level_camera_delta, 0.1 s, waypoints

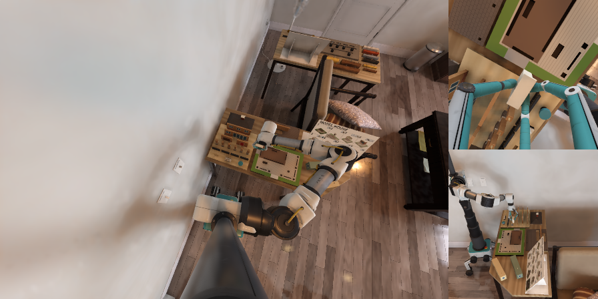R 259 1069 432, 0 100 1, -34 1 -94, 13, tips 0 -19 199, 6 8 197, -6 8 197. Base. Camera 1214, 0 93 36, 100 0 0

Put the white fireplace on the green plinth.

R620520510498502501487t500509497i498494499m501495499 B500500500
